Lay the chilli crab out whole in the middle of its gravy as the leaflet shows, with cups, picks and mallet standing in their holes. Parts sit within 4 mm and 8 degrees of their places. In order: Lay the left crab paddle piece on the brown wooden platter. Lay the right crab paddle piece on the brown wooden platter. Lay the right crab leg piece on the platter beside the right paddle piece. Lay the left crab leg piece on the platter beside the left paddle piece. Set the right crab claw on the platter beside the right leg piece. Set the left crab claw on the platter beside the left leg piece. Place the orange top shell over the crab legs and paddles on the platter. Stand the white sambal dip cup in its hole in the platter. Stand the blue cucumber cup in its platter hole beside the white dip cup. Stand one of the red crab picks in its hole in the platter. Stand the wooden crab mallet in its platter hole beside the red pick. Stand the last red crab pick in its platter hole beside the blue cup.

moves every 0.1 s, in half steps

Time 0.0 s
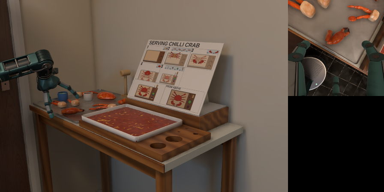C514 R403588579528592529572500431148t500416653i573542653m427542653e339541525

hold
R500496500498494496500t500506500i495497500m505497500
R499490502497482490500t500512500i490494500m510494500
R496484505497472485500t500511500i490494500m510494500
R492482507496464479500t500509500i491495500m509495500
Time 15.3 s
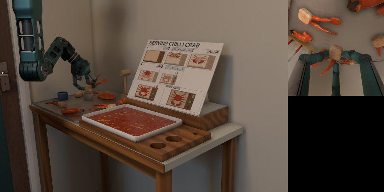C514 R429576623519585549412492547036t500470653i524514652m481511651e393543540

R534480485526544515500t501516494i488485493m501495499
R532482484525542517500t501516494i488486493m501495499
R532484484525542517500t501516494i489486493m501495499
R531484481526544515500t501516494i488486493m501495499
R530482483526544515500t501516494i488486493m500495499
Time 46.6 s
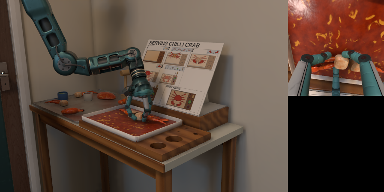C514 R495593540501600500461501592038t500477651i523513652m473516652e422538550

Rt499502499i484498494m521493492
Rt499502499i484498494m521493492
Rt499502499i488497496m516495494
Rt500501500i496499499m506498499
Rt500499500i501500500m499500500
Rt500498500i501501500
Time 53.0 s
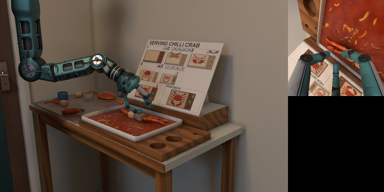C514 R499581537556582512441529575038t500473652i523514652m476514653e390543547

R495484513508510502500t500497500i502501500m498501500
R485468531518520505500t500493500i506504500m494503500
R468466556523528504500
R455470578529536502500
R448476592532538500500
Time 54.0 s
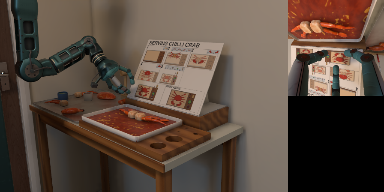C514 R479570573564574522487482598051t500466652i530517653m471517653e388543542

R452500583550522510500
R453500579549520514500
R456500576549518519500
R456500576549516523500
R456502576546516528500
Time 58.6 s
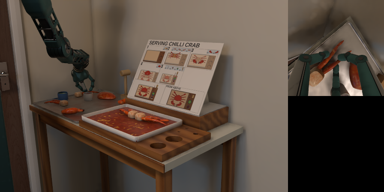C514 R417599686529589536589489455029t500471652i511506646m477513651e404527595

R500490500i498499500
R500480500t500513495
R500470500
R500464500
R500464500
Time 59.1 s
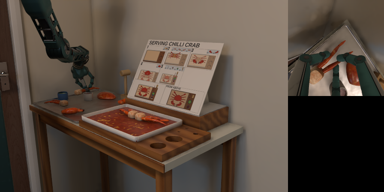C514 R417593686529589536589489455028t500472652i509505646m476514652e403529594

R500470500
R500484500
R500494500
hold
hold
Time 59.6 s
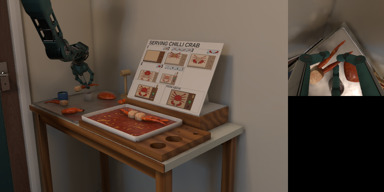C514 R417589686529589536589489455028t500472652i509505646m476514652e403529593

R509480480499508502500
R521460459499518502500
R532458435499522502500
R540466417499524502500
R547474409500524500500
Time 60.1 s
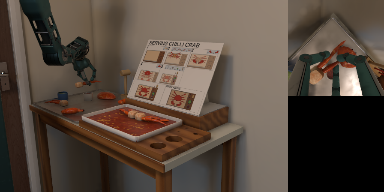C514 R422582675532589531582490444028t500472652i509505646m476514652e403535581

R547478409500524500500
R547482409499524502500
R547484409499526502500
R548486408499526502500
R548488408499524502500
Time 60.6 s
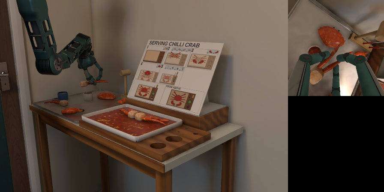C514 R436576647537590523565492425028t500472652i509505646m476514652e401541563

R548490408499524502500
R548492408500526500500
R548492408498526499500
R548492408497526501500
R548494408499526502500
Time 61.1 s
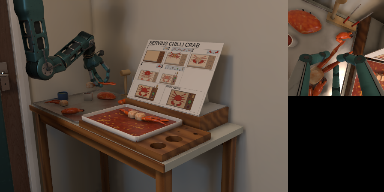C514 R449573620540591514546493411028t500472652i509505646m476514652e396543549

R548494408500526500500
R548496408500526500500
R550496409499526502500
R550498409499526502500
R550498409500526500500
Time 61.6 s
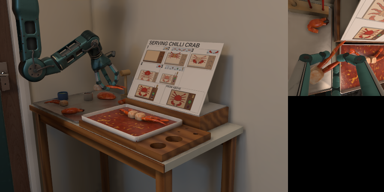C514 R462572594541591505523494403028t500472652i509505646m476514652e390543544

R548498408500526500500m515490494
R548500408499526502500m515490494
R548502408499526502500m515490494
R549502406500526500500m515490494
R551502407500524500500m515490494
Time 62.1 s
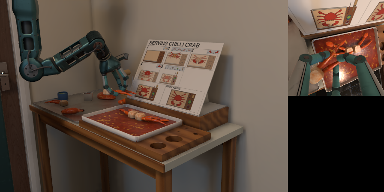C514 R475572568540592496499496400028t500472652i509505646m476514652e391543546

R551504407500524500500t500514495m515490494
R548506408500526500500m515490494
R548508408499526502500m515490493
R548512408499524502500t500513495m515490493
R547516409500524500500m515489493
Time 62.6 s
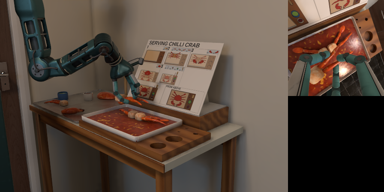C514 R488574542537592488476497403028t500472652i509505646m476514652e402543545

R544520415500524500500m515490493
R540526426500522500500m515490493
R526534450500518500500m515490493
R513536473500514500500m515490494
R504522489m515490494
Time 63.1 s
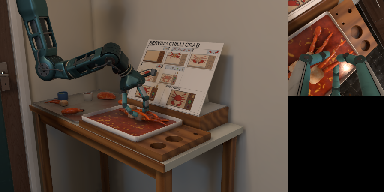C514 R497583524533593482458497409028t500472652i509505646m476514652e409542541

Rm515490494
R499500502m515489493
Rm515489493
R501502503m515489493
R501512503503500499500m515489493
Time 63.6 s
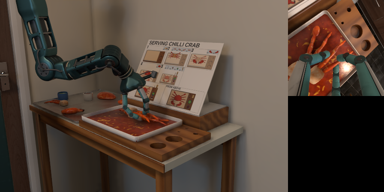C514 R497584524534592481458497409028t500472652i509505646m476514652e409542541

R502524504m515489493
R502528501m515489493
R502526501m515489493
R500522500m515489493
R499516502m515489493
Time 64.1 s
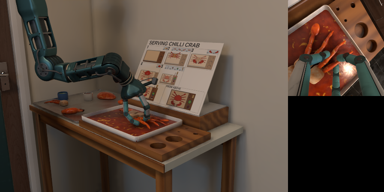C514 R497591525534592482458498409028t500472652i509505646m476514652e408542541

Rm515489493
Rm515489493
R500500500m515489493
Rm515489493
Rt500510496m511492495
Rt500503499m504497499
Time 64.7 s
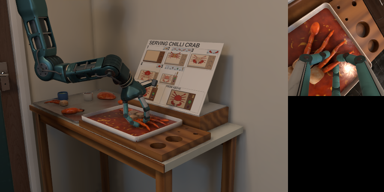C514 R497592525534592482458498409028t500472652i509505646m476514652e408542541

Rt500499500m499500500
Rt500499500i501501500
Rt500499500i502501501m499501500
Rt500498500i503502501m499501500
Rt500497500i504502501m497501500
Ri503502500
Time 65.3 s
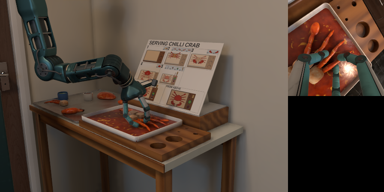C514 R497592525534592482458498409035t500468653i512507647m473515653e408542541

Rt500500499
hold
R500498500m499501500
R500484500
R500468500t500500501i505503502
R500460500i510506504m501500500
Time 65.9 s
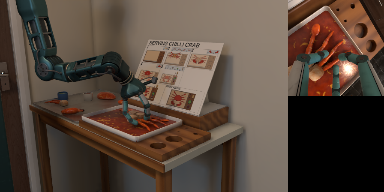C514 R497588525534592482458498409038t500468652i515509647m471517653e408542541

R500460500i511506505
R500476500i509505504
R500492500
Ri503502501
hold
hold
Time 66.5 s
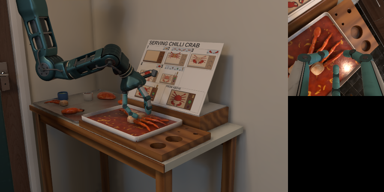C514 R497582525534592482458498409047t500468653i527516652m472516653e409542541

R503500499 B499500501
R505500499 B498500503
R507500500 B496500505
R507500500500502500500 B495500507
R510500499 B493500508
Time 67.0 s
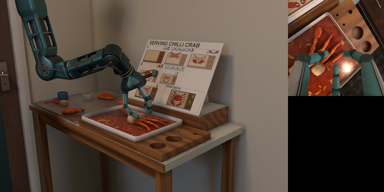C514 R498583525534592483458498409047t500468653i527516652m472516653e409541540

R513498498500502500500 B492500510
R515498495500504500500 B490500511
R516500493500504500500 B489500513
R519500493500504500500 B488500514
R520500491500506500500 B488500516
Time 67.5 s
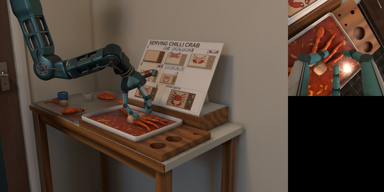C514 R497583527534593483460498408047t500468653i527516652m472516653e408540538

R521500490501506498500 B486500517
R523500491499506497500 B485500518
R524498487498506499500 B485500519
R522498486500508500500 B485500520
R525500486500508500500 B484500520
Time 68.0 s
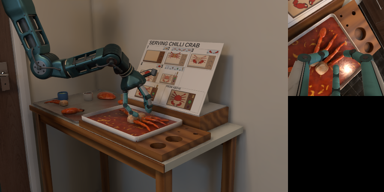C514 R497582529535592483460498408047t500468653i527516652m472516653e406539535

R527500485500508500500 B484500521
R525500484500508500500 B484500521
R524500483500508500500 B484500521
R525498482500508500500 B484500520
R524500481500508500500 B484500520
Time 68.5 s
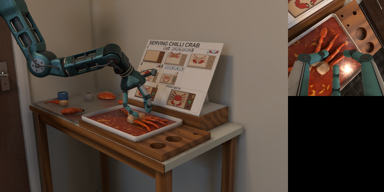C514 R497583530535592483460498408047t500468653i527516652m472516653e405536532

R523500483500508500500 B485500520
R522500482500508500500 B486500519
R522500482500506500500 B486500517
R520500483500506500500 B487500516
R518498482499506499500 B489500515
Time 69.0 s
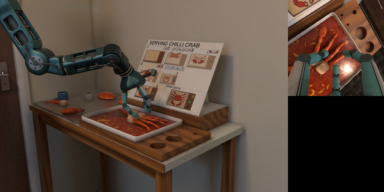C514 R497583529534593484460498408047t500468653i527516652m472516653e404534528

R516500485500506500500 B490500514
R514500486500506500500 B491500512
R513500485500506500500 B492500510
R511500485500506500500 B493500508
R509500486 B495500507
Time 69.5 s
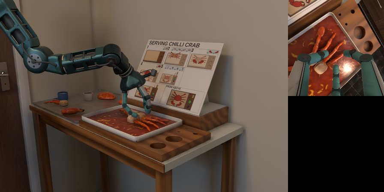C514 R497583527534593483459498409047t500468653i527516652m472516653e404532526

R508500488499502499500 B497500505
R505500490500502500500
R501500492500502500500
R502500493500502500500
R500500494500502500500
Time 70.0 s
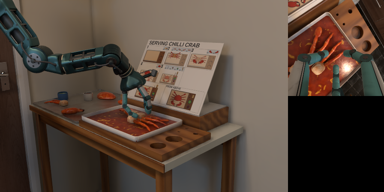C514 R497583525534592482458498409047t500468653i527516652m472516653e404531525

hold
R499500498
hold
hold
R482482519500498500500t500498500i502501500m498501500
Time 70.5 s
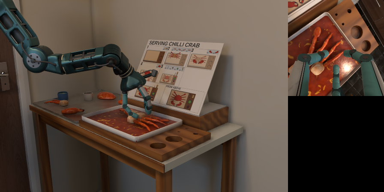C514 R497582525534592482458498409047t500468653i527516652m472516653e404531525

R459462538501494502500
R440456556502492499500i502501500
R430458566500494494500
R424460572501492492500
R424462572504492489500
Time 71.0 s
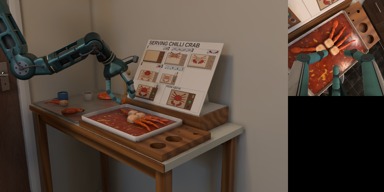C514 R481571540539591485464500407052t500466653i530517653m470517653e390538530

R424466572508492488500
R424466572509490486500
R424466572512488487500
R424468572515488490500
R424468572516488491500
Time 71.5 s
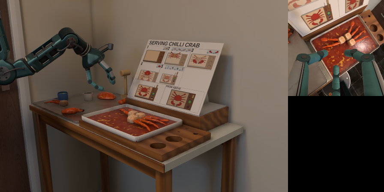C514 R461562561551586498473513405052t500466653i530517653m470517653e369543531

R424470572519488494500
R426470570520488498500
R426470570520488504500
R427470572516488510500
R427470575512488514500
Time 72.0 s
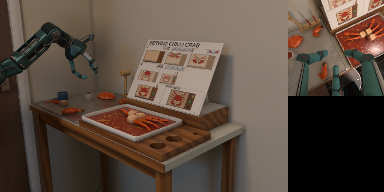C514 R438552584548585520484530406052t500466653i530517653m470517653e359543528

R427470575505488514500
R427470575498490515500
R426472576489494515500
R424472577482496513500
R424474577474496507500
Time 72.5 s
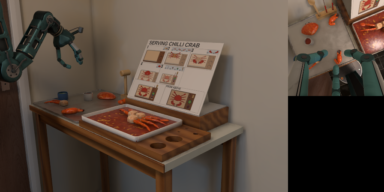C514 R420545602537591516487522403052t500466653i530517653m470517653e368542538

R424474580469498501500
R423474579466500495500
R423476576465500488500
R426480573467500484500
R427482569470498478500
